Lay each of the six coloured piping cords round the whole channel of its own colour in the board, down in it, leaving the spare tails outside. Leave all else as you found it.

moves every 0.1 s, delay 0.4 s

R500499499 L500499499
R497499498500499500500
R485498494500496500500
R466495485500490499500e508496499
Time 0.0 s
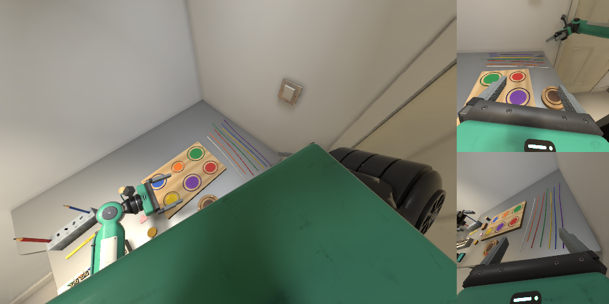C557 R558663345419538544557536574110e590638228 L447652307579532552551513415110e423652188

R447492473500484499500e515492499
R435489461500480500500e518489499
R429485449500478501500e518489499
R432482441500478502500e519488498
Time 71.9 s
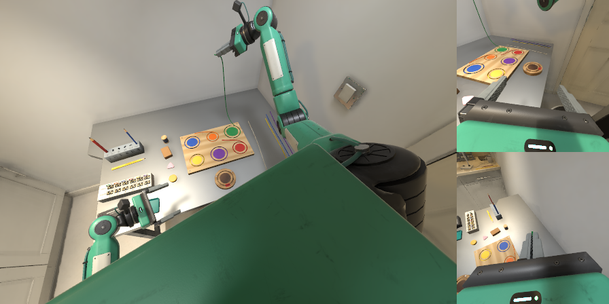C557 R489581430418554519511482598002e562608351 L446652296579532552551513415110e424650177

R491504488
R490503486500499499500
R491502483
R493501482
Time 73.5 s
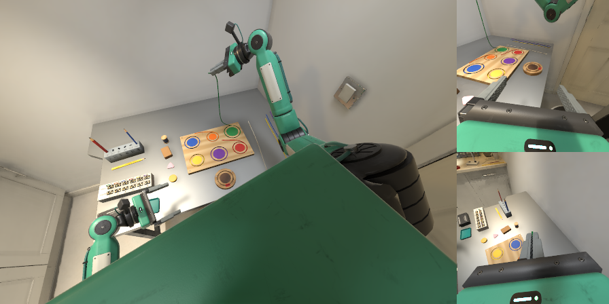C557 R483589406419555518510482598002e565622341 L446652296579532552551513415110e424650177

R513512481499499499500
R516517479499498498500
R519520480499498498500
R522521484499498499500
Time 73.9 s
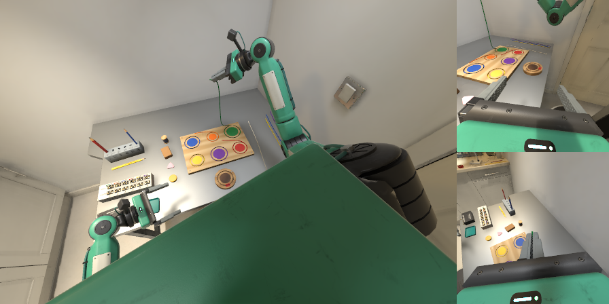C557 R486593398419555517509483598002e570627335 L446652296579532552551513415110e424650177

R524521488499498499500
R525521492499498498500
R526521497499498498500e514505485
R526521501498498498500
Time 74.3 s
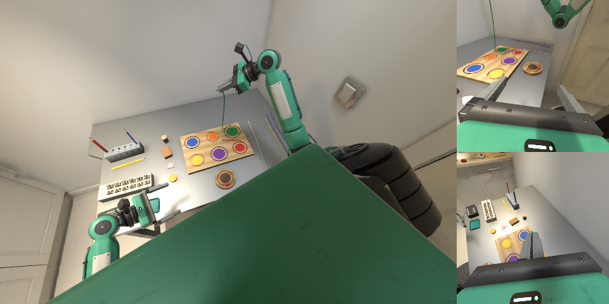C557 R492600392419557515507484598002e575630329 L446652296579532552551513415110e424650177

R524520506
R523519510499498498500
R520519514
R517518518499498499500
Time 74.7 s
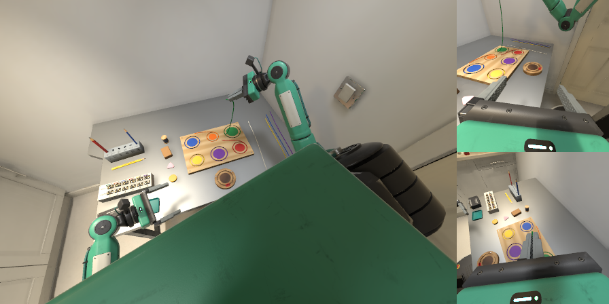C557 R503609389420559512504485599002e583634321 L446652296579532552551513415110e423650177

R512518520499498498500
R508517521499498498500
R505517521499499498500
R502516522499499499500
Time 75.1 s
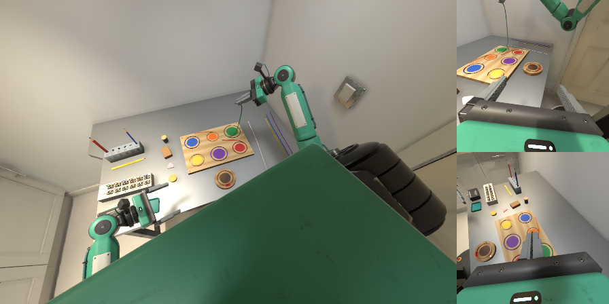C557 R512618394421561508501487599002e588633318 L446652296579532552551513415110e423650177

R498516522500499499500
R494517521500499498500
R491518520499499498500
R490518519499498498500
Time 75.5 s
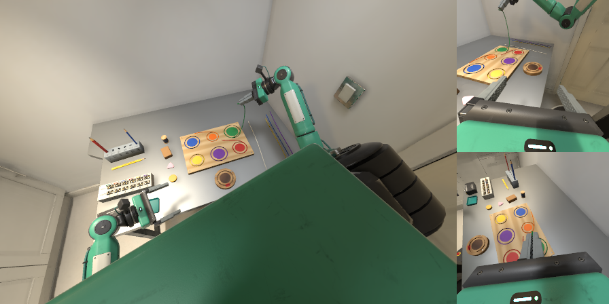C557 R516625404422562505497489599002e587631321 L446652296579532552551513415110e423650177

R487520518
R485521516500499499500
R482521514499499499500
R479520512499499498500
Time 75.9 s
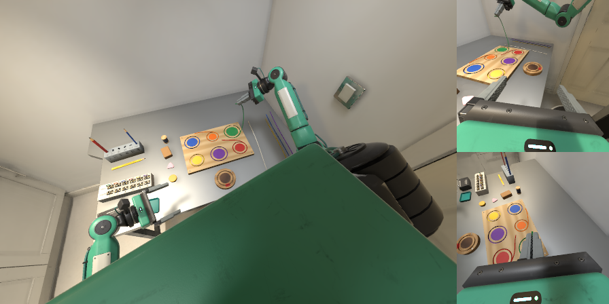C557 R513633413423564502495491599002e583629327 L446652296579532552551513415110e424650177

R476519508499498498500
R475518503
R475518499500499498500
R475519495500499498500
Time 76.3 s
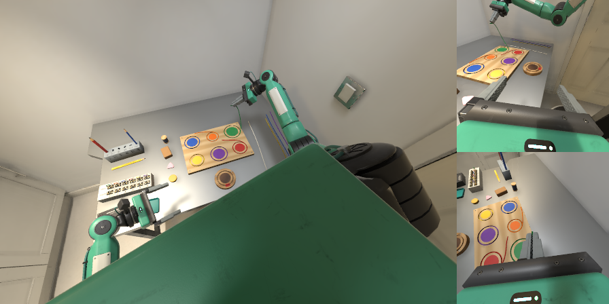C557 R506643420424565499492493599002e575627333 L446652296579532552551513415110e424650177

R476519492499498499500
R477521488499498499500
R480521484499499499500
R483522482499499498500
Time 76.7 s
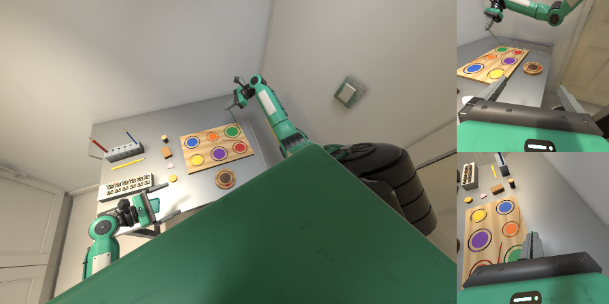C557 R496651422426567496490494599002e567626336 L446652296579532552551513415110e424650177

R486521484499499499500
R488520486499498499500
R491521486499498499500
R493520487499498498500
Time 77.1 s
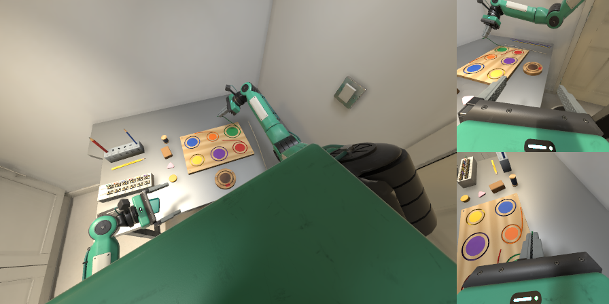C557 R487661417427568493487496599002e561629334 L446652296579532552551513415110e424650177

R497518491
R499514497499498499500
R500511504499498499500
R499508508
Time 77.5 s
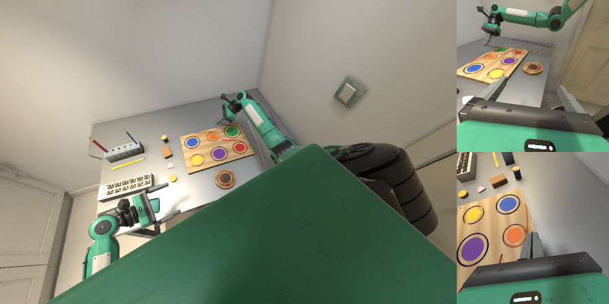C557 R482670411429569490485498599002e559632331 L446652296579532552551513415110e424650177

R498508507500500499500
R498508504500500499500
R498507501
R499505500
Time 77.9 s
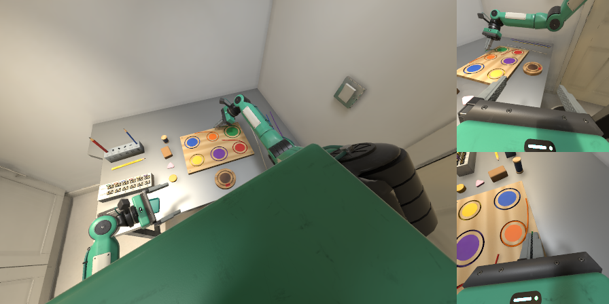C557 R481676411430570488482500598002e556632332 L446652296579532552551513415110e424650177

hold
hold
hold
R500499498500500500513
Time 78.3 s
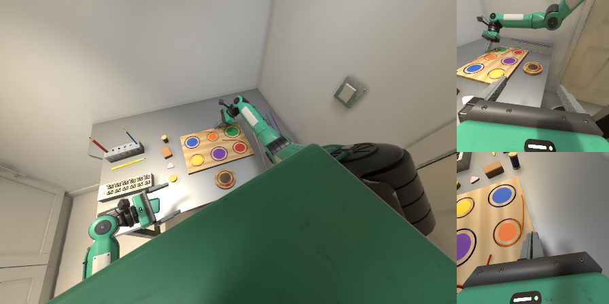C557 R481680413431571487482500598002e553630334 L446652296579532552551513415110e424650177

hold
hold
hold
hold
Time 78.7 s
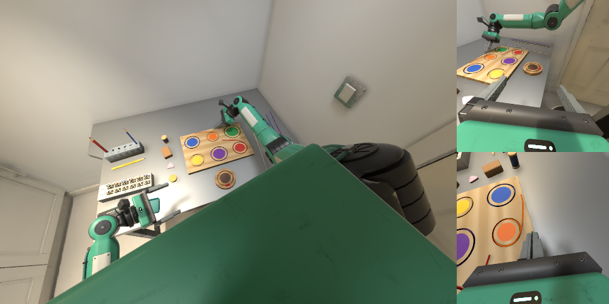C557 R481680413431571487482500598006e553630334 L446652296579532552551513415110e424650177

hold
R503490499
R507481499
R513475500500502500500
R519475501500506500500
R525482502500511500500
R530490503500516500500
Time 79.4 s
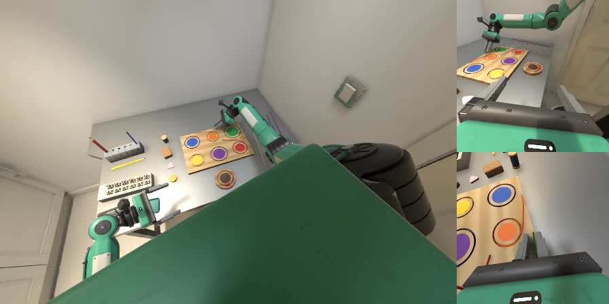C557 R481679413431571487482500598015e553630334 L446652296579532552551513415110e424650177

R533498504500518501500
R533500504500519501500
R534501504500519500500
R534501504500519500500
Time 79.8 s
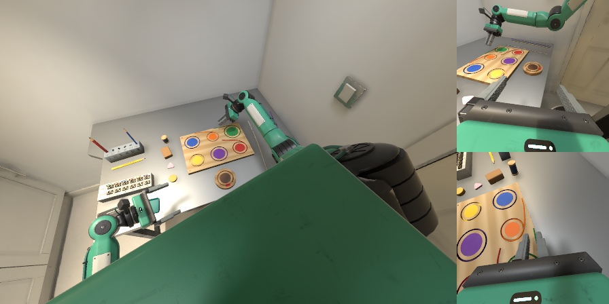C557 R488670414430571493490500600015e561632331 L446652296579532552551513415110e424650177

R534501504500519500500
R534501504501519500500
R534500504501519500500
R534501503500519500500
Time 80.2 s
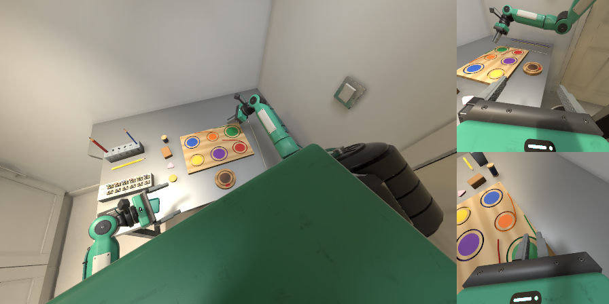C557 R502670416430571512518500598015e571637321 L446652296579532552551513415110e424650177

R535501503500519500500e513505481
R535501503500519500500
R535500504500519500500
R535500503500519500500
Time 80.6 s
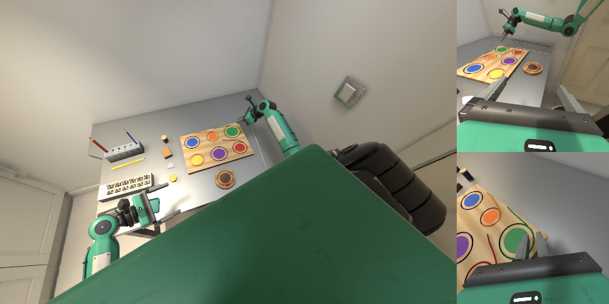C557 R519670418438571534547500588015e579641310 L446652296579532552551513415110e424650177

R536501503500519500500
R536501503501519500500
R536500503501519499500
R536500503500519500500e479511487
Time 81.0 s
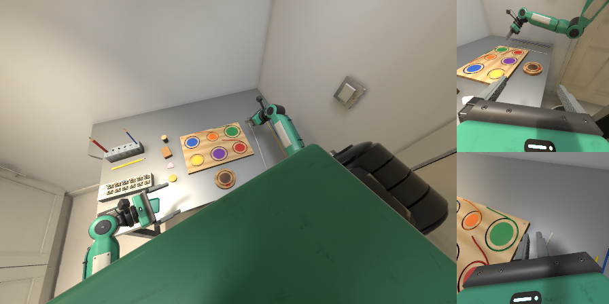C557 R532671420447571547567500574015e583643304 L446652296579532552551513415110e423650177

R535500503500518500500e464514490
R532501502500517500500e457513493
R528500502500515499500e461509497
R524500501500513499500e467506500
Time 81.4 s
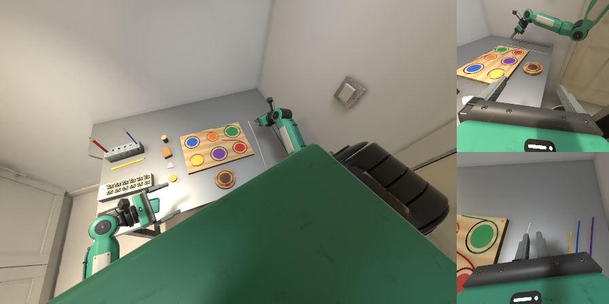C557 R547672421462570560585500553015e582646297 L446652296579532552551513415110e423650177

R518499500500510499500e474503501
R513499500500507500500e481502502
R507499500e489501502
Re495500501
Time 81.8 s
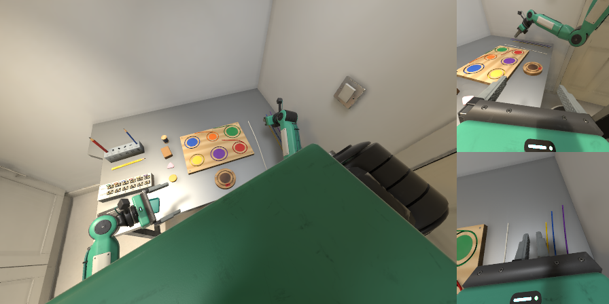C557 R561673422477570567595500531015e568650294 L446652296579532552551513415110e424650177

hold
hold
hold
hold
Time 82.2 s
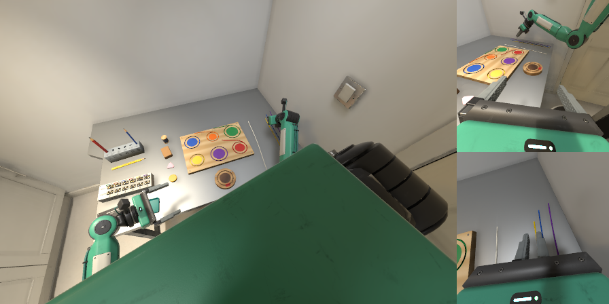C557 R567673422485571569598500521015e560651294 L446652296579532552551513415110e424650177

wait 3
R499502504
R497506509500501500500e488498510
R496510515e480497516
R495513519e484495519
R496514520
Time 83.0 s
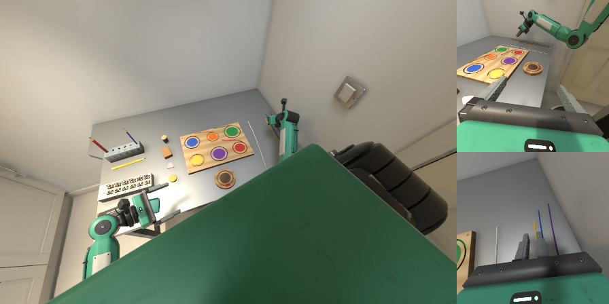C557 R567673423485571569598500521015e559651294 L446652296579532552551513415110e424650177

R497514518
R498513513
R498512507
R499510502
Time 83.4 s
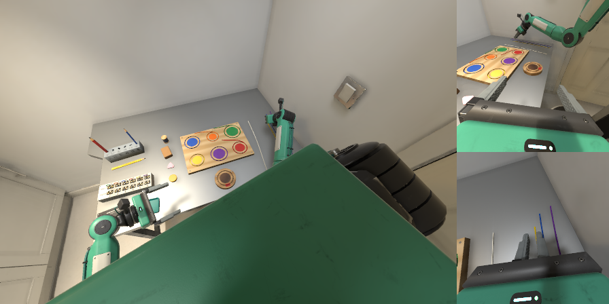C557 R565678430485571569598500520015e554650300 L446652296579532552551513415110e424650177

R500508500
R500504499
hold
R500501499500500500495
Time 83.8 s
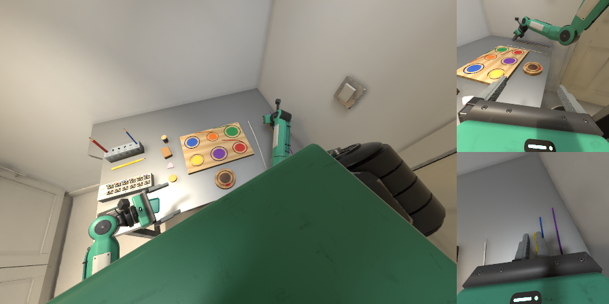C557 R564684435485571569598500520015e553648305 L446652296579532552551513415110e424650177

hold
R500501499500500500495
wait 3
R500501499500500499497
hold
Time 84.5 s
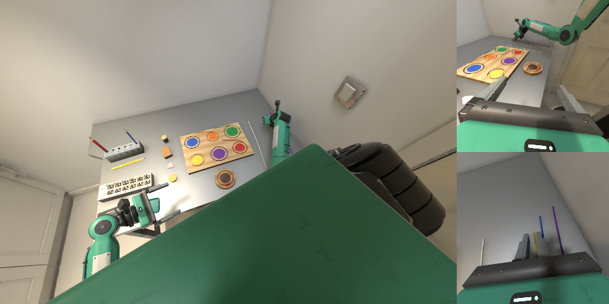C557 R564685435485570570598500520015e553648306 L446652296579532552551513415110e424650178

R501501499500500500497
hold
R502501499499500500497
hold
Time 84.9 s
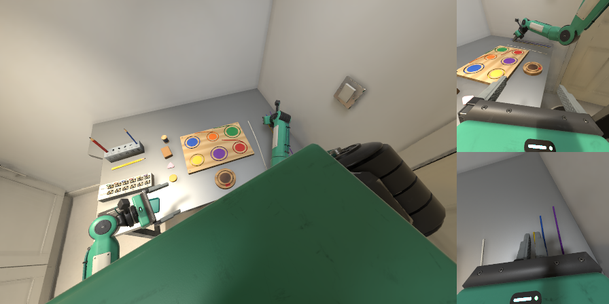C557 R564685435486570570598500520008e553648306 L446652296579532552551513415110e424650178

hold
hold
R502486498
R502471496500500499504
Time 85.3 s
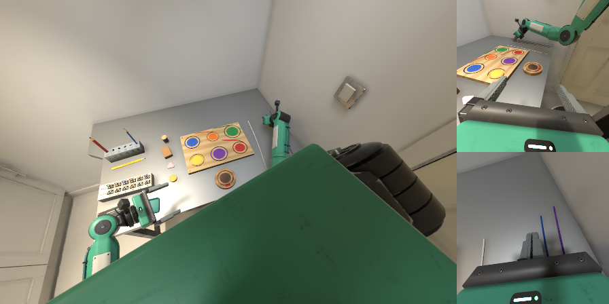C557 R564685435485570570598500521002e553648306 L446652296579532552551513415110e424650178

R501461494503495498500e509501496
R501461491505490497500e518501494
R502459489505487497500e522501493
R502457487505487497500e521500495
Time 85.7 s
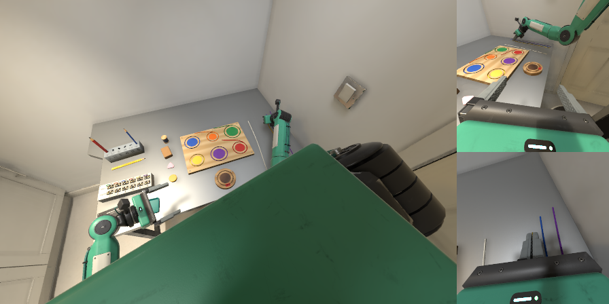C557 R564682434486571569598500520002e553648305 L446652296579532552551513415110e424650177

R502455486506487497500e522500495
R502454485506488497500e521499496
R502453485506493497500e515499497
R503452485506497497500e510499497
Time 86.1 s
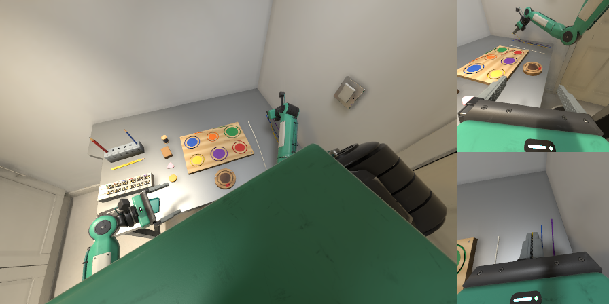C557 R565666431479567571594494533002e558648303 L446652296579532552551513415110e424650177

R503451485506498497500e509498499
R503451485506497497500e510497502
R503452487506500496500e506497505
R502453490506504496500e501498507
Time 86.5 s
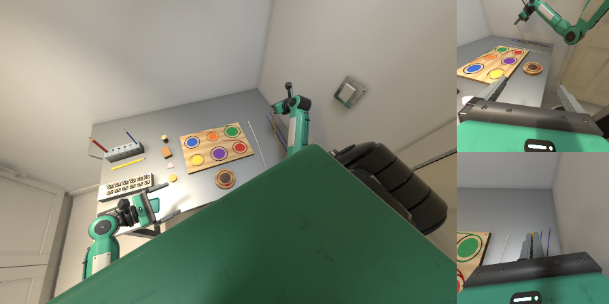C557 R566647425473563573588486545002e566648301 L446652296579532552551513415110e423650177

R501453491506505496500e501496510
R501454490505503497500e504495511
R503460482505499498500
R505466473505495500500
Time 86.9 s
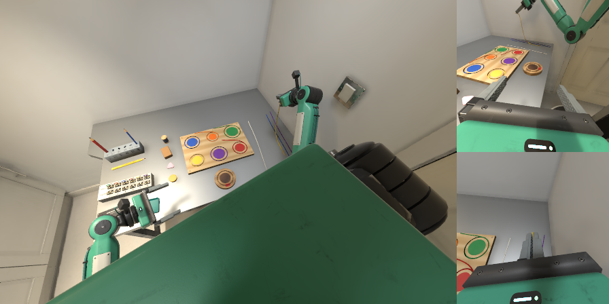C557 R567627420476557578587477544002e570648301 L446652296579532552551513415110e423650177

R506469470504494501500
R505467473503494501500
R504468476502495501500
R503471476501496501500e514494506
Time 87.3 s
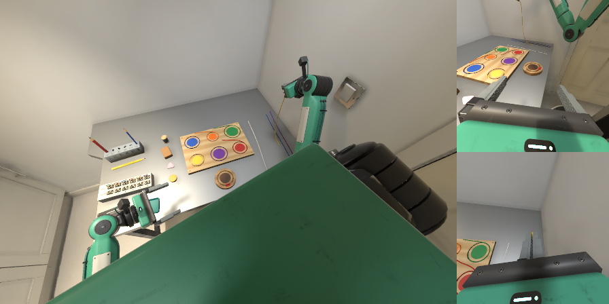C557 R568609414479552583587471540002e572646304 L446652296579532552551513415110e424650177

R500473472500493500500
R496475470500489500500
R489480477500487500500
R481486485500486500500
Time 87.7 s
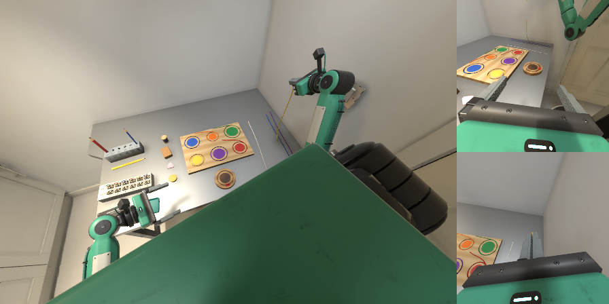C557 R570596403472548583584471545002e576645304 L446652296579532552551513415110e423650178

R474493487500484500500
R470499486500483500500
R466501483500482500500
R462501480500481500500e508498496
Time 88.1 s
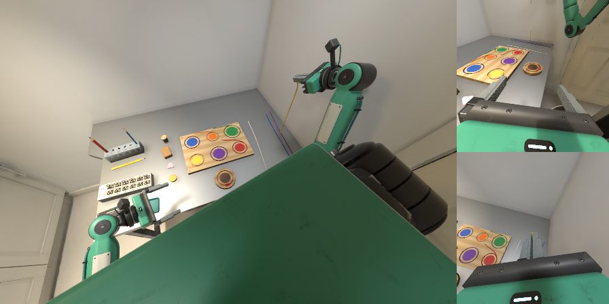C557 R567587393460548578576470557002e581642306 L446652296579532552551513415110e423650178

R457500478500480500500e515496494
R453500476500480500500e508497499
R451499476500480501500
R451499476500480501500
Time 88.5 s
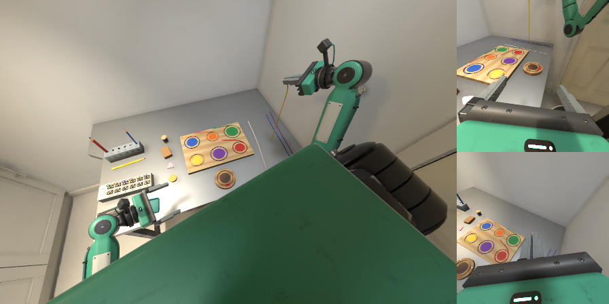C557 R554587388442549566560470574002e581642308 L446652296579532552551513415110e423650178

R451499476500481500500
R452499476500483500500e505494508
R453499476500487500500e505494507
R454499477500490501500
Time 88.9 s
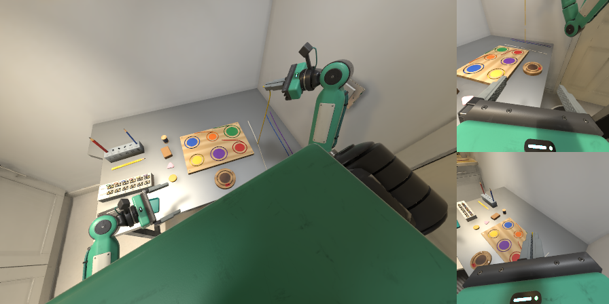C557 R534587379426549547537470588002e584641307 L446652296579532552551513415110e423650178

R453499478500492501500
R452499479500492500500
R452499479500492500500
R453499478500492501500
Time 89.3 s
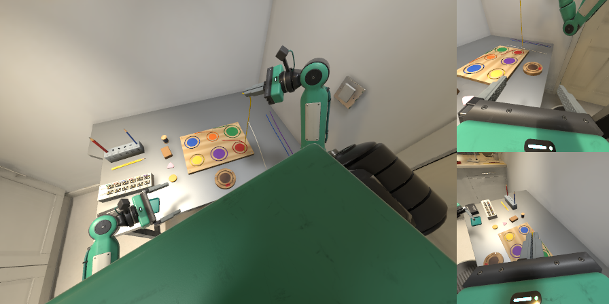C557 R514587370418549530516470594002e583639311 L446652296579532552551513415110e423650178

R454499478500492501500
R454498478500492500500e468501511
R453498478500492500500
R453499479500492500500
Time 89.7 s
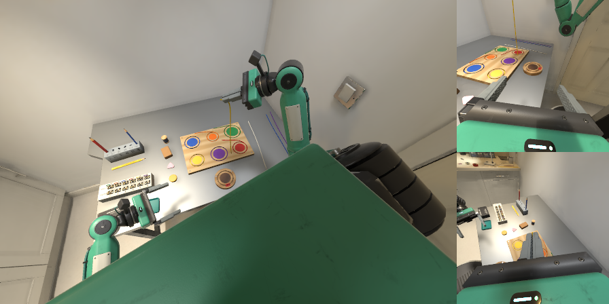C557 R491588360415549519504470595002e573640316 L446652296579532552551513415110e424650177

R458499481500492500500
R462499482500492501500
R467499484500492501500
R472499486500493500500
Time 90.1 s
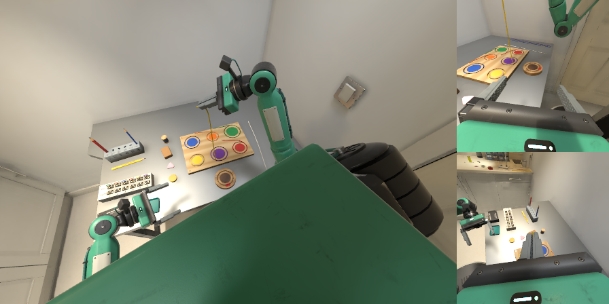C557 R474587353413549510494470595002e563640320 L446652296579532552551513415110e424650177

R477499488500496500500
R481499491
R486499493
R492500496
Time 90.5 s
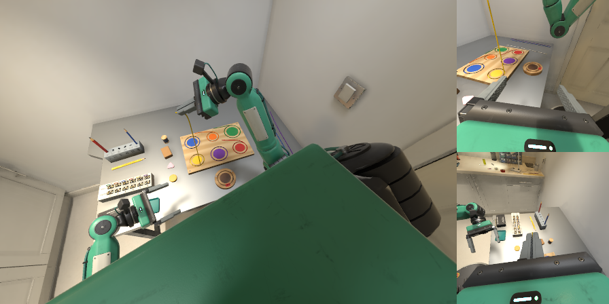C557 R458587346413549499483471594002e551639323 L446652296579532552551513415110e424650177

R503504506
R513508517
R520511523
R523511523
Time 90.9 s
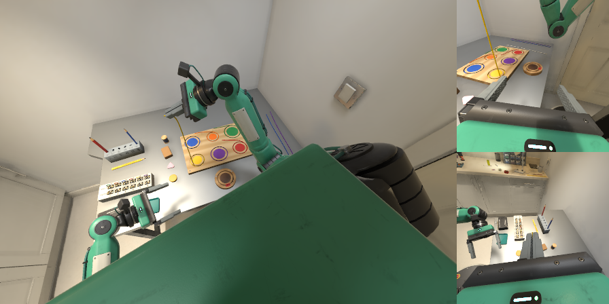C557 R451587343413549497481471594002e545638323 L446652296579532552551513415110e424650177

R526511522
R528510521
R528509520
R526506518
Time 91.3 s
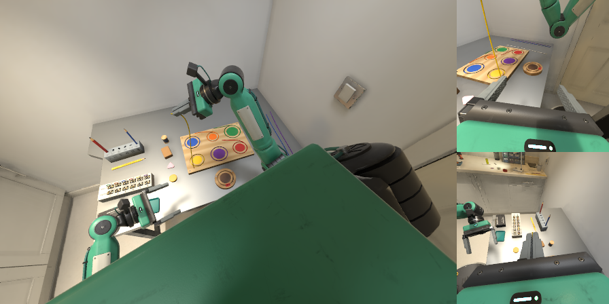C557 R456591350413549497481471594002e550639323 L446652296579532552551513415110e424650177

R522503515e513499499
R517501512
R511500510
R505499511
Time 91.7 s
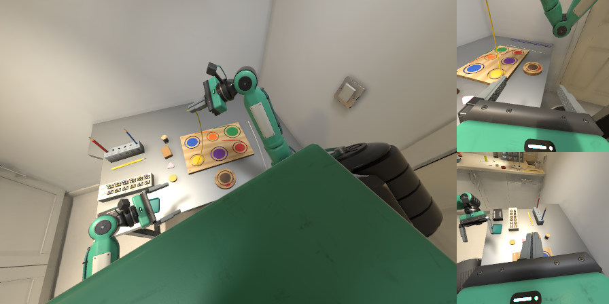C557 R467596359413549497481471594002e560639321 L446652296579532552551513415110e424650177

R499499515
R493500518
R486500518
R479501514
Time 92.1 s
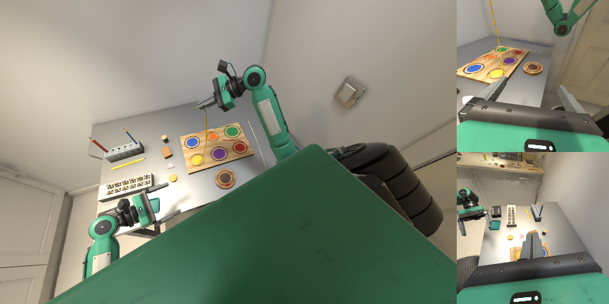C557 R474596365413549497481471594002e564639321 L446652296579532552551513415110e424650177

R472501506
R468500499
R469500496
R475501499
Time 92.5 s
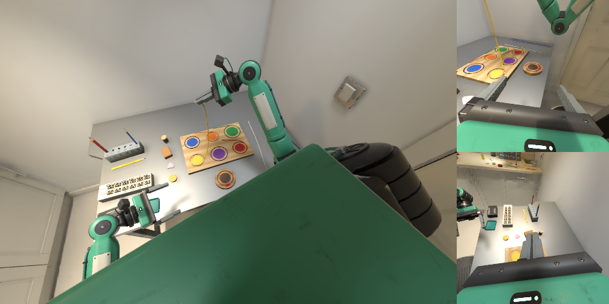C557 R470597372413549497480471594002e562637325 L446652296579532552551513415110e424650177

R487502509
R498502516
R503501513
hold
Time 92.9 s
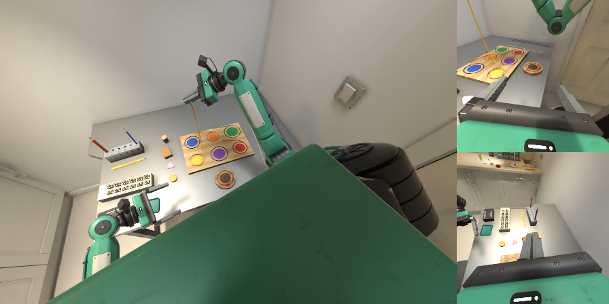C557 R457597373413549497481471594002e553635328 L446652296579532552551513415110e424650177

hold
hold
hold
hold
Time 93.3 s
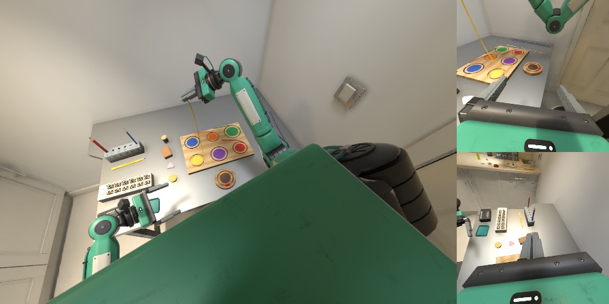C557 R455598378413549497481471594002e551634329 L446652296579532552551513415110e424650177

R501500499
R502500499
hold
hold
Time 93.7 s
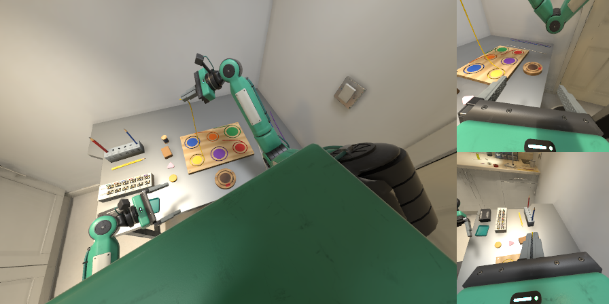C557 R455598378413549497481471594002e551634329 L446652296579532552551513415110e424650177

hold
R498501499
R496503500
R493504500
